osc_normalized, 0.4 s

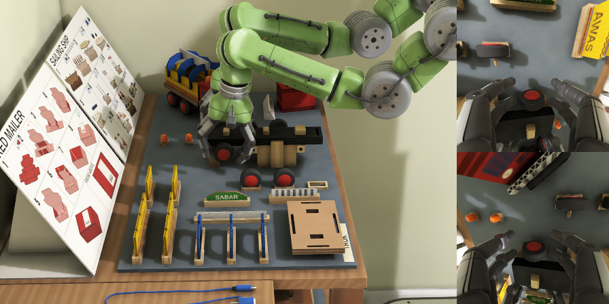R 617 -66 67, 16 9 -98, -99 0 -16, 57, tips 18 -37 146, 18 36 146, -18 36 146, -18 -36 146. L 618 59 65, 16 -9 -98, 99 -1 16, 57, tips 18 37 147, 18 -36 147, -18 -36 146, -18 36 146. Base. Camera 577 1554 833, 2 -89 -46, -100 -1 -3

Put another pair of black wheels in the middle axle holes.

[-0.257, -0.162, 0.149, 0.005, 0.005, 0.000, 0.38, 0.000, 0.039, -0.003, 0.000, -0.044, -0.007, 0.000, -0.044, -0.006, 0.000, 0.044, -0.007, -0.263, 0.164, 0.149, -0.004, 0.010, 0.000, 0.17, 0.000, -0.012, 0.003, 0.000, 0.004, -0.001, 0.000, 0.008, 0.000, 0.000, -0.008, 0.000, 0.000, 0.000, 0.000]
